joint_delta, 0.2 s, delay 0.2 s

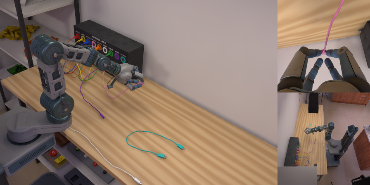R joints 38 -35 -9 137 17 1 -32, 616 -227 183, 72 -33 -61, 69 46 56, 20, tips 0 -22 157, 22 0 157, 0 17 155, -17 0 155. Torso joints 574. Base. Camera -324 -940 1026, 63 48 -62, 64 -77 5

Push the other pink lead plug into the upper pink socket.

R602466473454306556351485t500504498i495499498m500500500r500500500 B500500500
